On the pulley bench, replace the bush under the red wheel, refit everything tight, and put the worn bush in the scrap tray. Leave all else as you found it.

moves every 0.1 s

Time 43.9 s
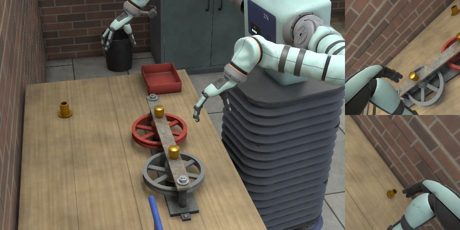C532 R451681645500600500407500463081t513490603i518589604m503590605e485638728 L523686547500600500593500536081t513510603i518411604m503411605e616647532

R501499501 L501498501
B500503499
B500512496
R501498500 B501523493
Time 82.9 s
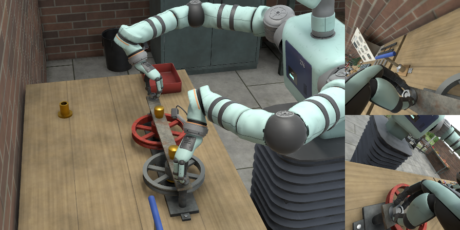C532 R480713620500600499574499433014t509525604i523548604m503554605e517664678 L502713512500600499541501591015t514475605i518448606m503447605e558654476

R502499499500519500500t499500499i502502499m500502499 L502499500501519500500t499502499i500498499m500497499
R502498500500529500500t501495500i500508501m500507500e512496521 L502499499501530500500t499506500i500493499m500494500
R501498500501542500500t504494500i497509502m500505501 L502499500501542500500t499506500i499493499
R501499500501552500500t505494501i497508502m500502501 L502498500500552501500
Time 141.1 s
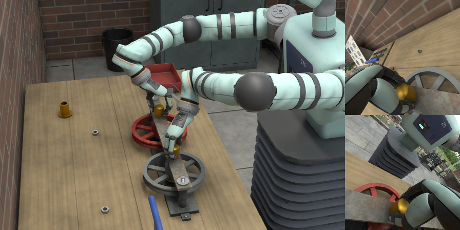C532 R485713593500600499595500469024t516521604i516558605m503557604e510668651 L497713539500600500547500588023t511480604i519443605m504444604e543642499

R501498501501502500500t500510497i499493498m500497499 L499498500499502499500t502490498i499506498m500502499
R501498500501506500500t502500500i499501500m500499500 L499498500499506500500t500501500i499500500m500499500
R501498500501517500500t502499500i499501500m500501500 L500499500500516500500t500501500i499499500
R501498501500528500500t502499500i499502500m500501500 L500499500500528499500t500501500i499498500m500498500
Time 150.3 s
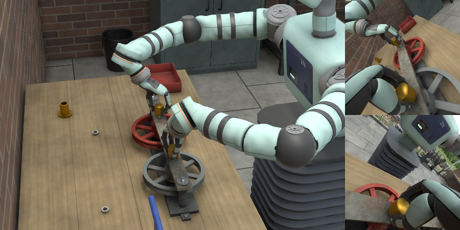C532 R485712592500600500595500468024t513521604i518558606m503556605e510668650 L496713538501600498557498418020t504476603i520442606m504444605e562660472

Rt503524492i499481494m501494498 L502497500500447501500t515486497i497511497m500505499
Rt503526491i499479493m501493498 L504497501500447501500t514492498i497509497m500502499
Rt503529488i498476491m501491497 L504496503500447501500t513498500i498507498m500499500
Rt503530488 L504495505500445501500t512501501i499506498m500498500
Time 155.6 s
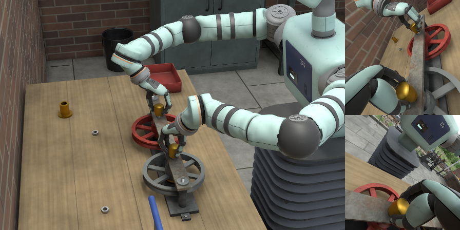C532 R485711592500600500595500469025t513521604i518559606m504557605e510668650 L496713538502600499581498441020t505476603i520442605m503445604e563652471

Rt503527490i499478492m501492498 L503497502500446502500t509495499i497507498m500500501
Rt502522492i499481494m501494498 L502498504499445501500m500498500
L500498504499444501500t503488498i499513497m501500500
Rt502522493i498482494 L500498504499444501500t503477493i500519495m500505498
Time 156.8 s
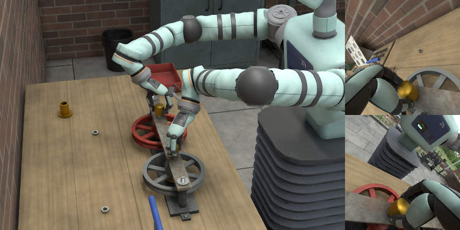C532 R485711592500600500595500469025t513520604i517558606m503556605e510668650 L498712538500600500547500588019t511477604i517441606m503449604e543638500

L497497501t507491498i500509498m500496501
L497497501499501500500t503495499i500504499m500499500
L498497502500503500500t500499500i501500500m500502500
L498497502500512501500t500499499i500499500m500502499
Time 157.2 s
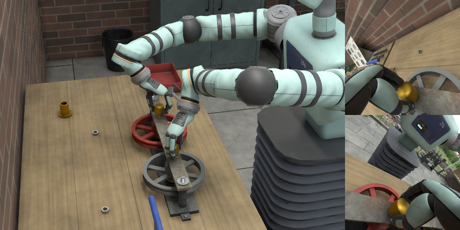C532 R485712592500600500595500469025t513520604i517558606m503556605e510668650 L497712538500600500548500588024t510480604i516441606m503446605e543639500

L499498501500524500500t501500500i500498500m500501500
L500499501500537500500t502500500i500498500m500500499
L500500501500548500500t502501500i500496500m500499499
L501500500500554500500t503505500i500494500m500492499
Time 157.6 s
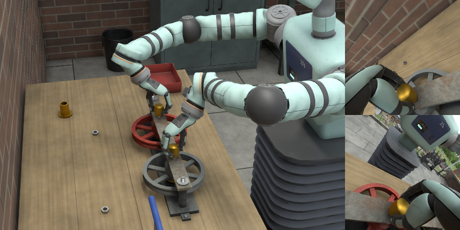C532 R485712592500600500595500468025t513520604i517558606m503556605e510668650 L497712539501600500586500551028t510482604i517438606m502444605e549646487

Ri500482494 L501500500500555500500t503505500i501497500m501490500
L501499500500556500500t503503500i501500500m501491500
L501499500501556500500t501500500m501497500
L501499500501554501500
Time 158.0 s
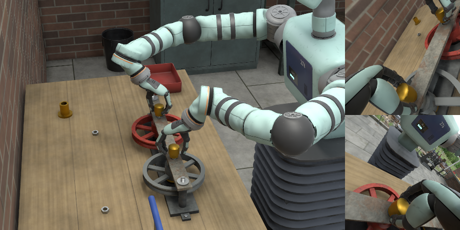C532 R485712592500600500595500468025t513520604i518558606m503556605e510668650 L497712539501600499595499470038t513486604i518436606m503435605e561653472

L500499500501552501500i500501499m500502500
L500499501501551500500
L500499501501553499500
L500499501500556499500
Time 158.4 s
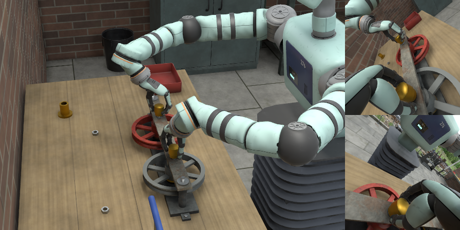C532 R485712592500600500595500469025t513520604i518558606m503556605e510668650 L497712538501600499546499411036t513485604i518437605m503437605e562659472

L501499502501556500500
L502499502501546500500
L502499502500524501500
Rt502524492i499481494m501494498
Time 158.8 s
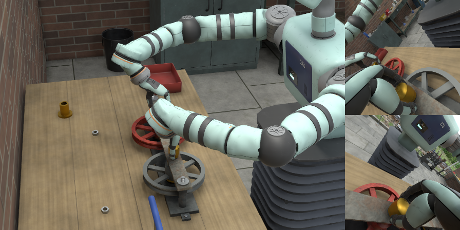C532 R485712592500600500595500469025t513521604i518558606m503557605e510668650 L497713538500600500484500401036t513485604i518437605m503437605e554665480

Rt503527491i499479493m501493498 L502498501500500500500
Rt503526491
Rt503522493i498483494m500495498
Rt503520494 Lt500495500i500504500m500504500
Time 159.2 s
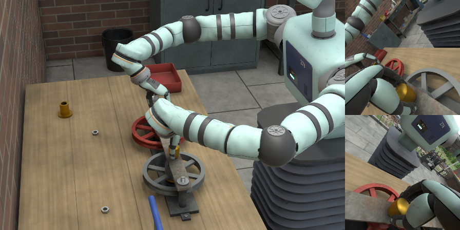C532 R485712592500600500595500469024t512521604i519558606m504557605e510668650 L497713539500600500484500401036t513485604i518437605m503437605e553665480

Ri498484495m500495499
L501498500500499500500i500504500m500504500
Rt503521493i498483494 L501498500500498500500t500496500i500504500m500504500
L501499500499498500500t499500500i500499500m500502500
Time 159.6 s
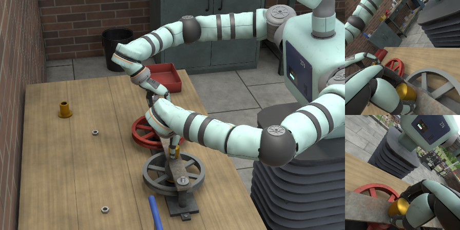C532 R485712592500600500595500469025t512521604i518558606m503557605e510668650 L497713539500600500486500401028t513481605i518440605m503441605e554665479

L501499500499498500500t501483495i500511497m500505498
L501499500500497500500t504465485i499523492m501511496
Rt503523492i500481494m501494497 L501499500500495500500t507453471i499533485m501517493
L501498501500490500500t507455472e504496496
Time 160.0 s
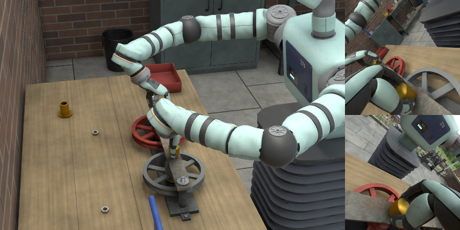C532 R485712592500600500595500469025t513521604i517558605m503557605e510668650 L497713539500600500491500400024t513478604i518441605m504442605e554665479

Rt503524492 L501497501500481500500t507455471i499533484m500518492
Ri499480493m501494498 L501497501500469501500
Rt503526491m501493498 L500497500499456501500t509457474i498530486m500518493
L499496500500448500500t512461478i497527488m501516494
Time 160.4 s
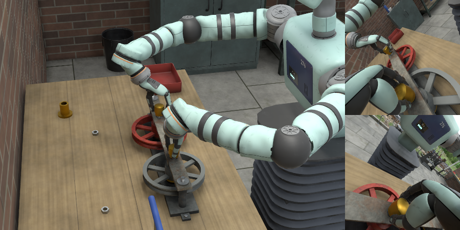C532 R485711592500600500595500469024t513521604i518558605m504557605e510668650 L498713539500600499535499406021t504476603i520444605m502442605e561660473

Rt503525491 L498496500500447501500t516467484i496521491m502513495
L499497500500448501500t519474490i496517494m501510497
L502496501500448500500t521481494i497513496m501505498
Rt504527489i499478492m500492497 L502497502500447501500t514487497i500509498m501500500
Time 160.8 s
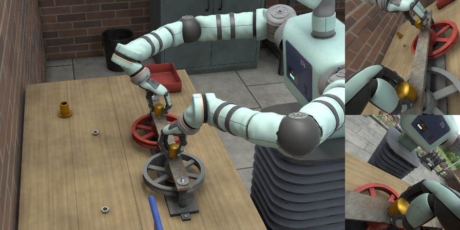C532 R485711592500600500595500469024t513521604i518558605m504557605e510668650 L497712538501600499591498458021t510477604i517440605m503446604e562651472

Rt503524492i499480494m500494498 L501498504500446501500t509491498i500508499m501498501
L500497506500444501500t506486496i499513496m501499500
L499498505499444501500t505477492i499518495m500503499e466484541
Rt503522493i498482494 L499498504498445501500t506467485i500524491m500508497e467478548
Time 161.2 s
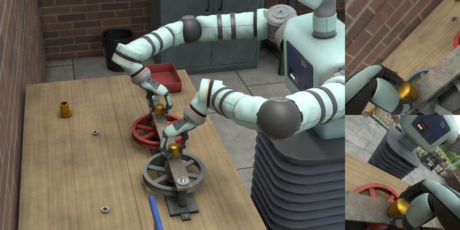C532 R485711592500600500595500469024t513521604i519558606m503557605e510668650 L497712538501600501592499539023t513479604i516441605m504445604e552646483

Rt503520494i498483494m501495498 L498497504498445500500t508459478i501528488m500510496
Rt503518495i498484495m501496499 L498497503499449500500t509457475i501530487m501510496
Rt503517495i498485495 L497496502499469501500t510458476i500529487m501509496
Ri498486496m500497499 L497496501t509460479i502527489m501508497
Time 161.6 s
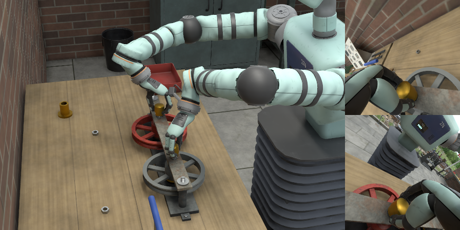C532 R485711592500600500595500469025t513520604i518558606m504557605e510668650 L497712539500600500548499588022t512478604i516441605m503446604e543638500

Rt503519495m500496499 L497496501t509464481i501525490m500507497
Rt503522493i499483494m500495498 Lt509469486i500521492m500505498
Rt503525491i499481493m501494498 Lt508474490i503517495m500503499
Lt506477492i504515496m501501500
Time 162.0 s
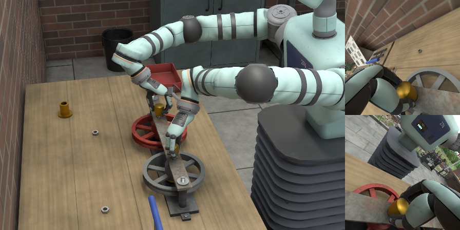C532 R485711592500600500595500469025t513520604i518558606m503556605e510668650 L497712539500600500547500588022t513478604i515441605m503446604e543637501

Rt503526491i499480493 Lt504484496i501511498
Rt503527490i499479493m500493498 L497497501499502500500t501495499i498504499m500501500
L500498501499507500500t498502500i498501499m499500499
Rt503528490i498478492 L502498500500518500500t497502500i499500500m499499500
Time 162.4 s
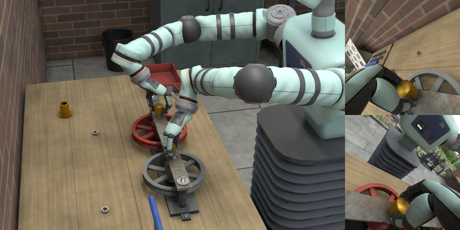C532 R485711592500600500595500469024t513521604i519558606m503556605e510668650 L496712539500600499551501586024t515479604i515439605m503446604e543638501

Rt503529489i498477491m501492497 L503499500500529500500t498502500i499499500m500498500
Rt503530488i498476491m501491497 L502500500500542500500t499502500i499498500m500497500
Rt503523492i499481494m501494498 L502500500501551500500t500507500i500495500m500493501
Rt502519494i499484495m501496498 L502499499501555500500t499505500i502496500m500494501
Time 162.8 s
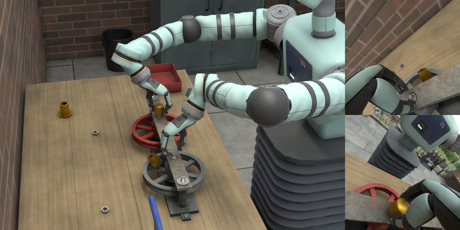C532 R485711592500600500595500469024t513521604i518558606m504556605e510668650 L497712539500600500590500543029t514482604i514437605m502443604e550645485

Rt502518495i499485496m501496499 L501499499500556500500i503499500m501495501
Rt502517495 L501500500500556500500t499500500i503502500m501497501
Rt502518495m500496499 L501499500501556500500
Ri499484495 L501499500501553500500
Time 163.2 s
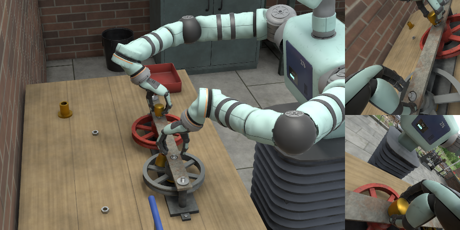C532 R485712592500600500595500468025t513520604i518559606m504557605e510668650 L497712539501600498592498460035t513485604i517437605m503438605e562652472

Rt502521493i499482494m500494498 L500498500501551500500e503517496
Rt503523493i499481494 L499499500501552500500
Rt503525491i499480493m501493497 L500500501502555500500
Rt503526490i499479492 L500499501501556500500
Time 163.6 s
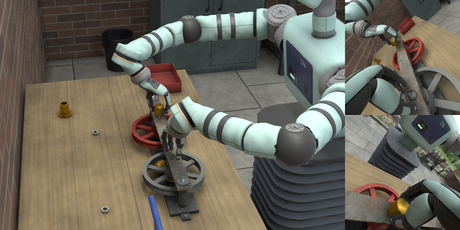C532 R485712592500600500595500469025t513520604i518558606m504556605e510668650 L497713538500600499536499407035t513485604i518437605m503437605e561660473

Ri499479493 L501498502501553500500
Rt503527490m500493498 L501498502501535500500
Ri499479492 L501498502500514500500
Rt503527490i498478492 L502498501
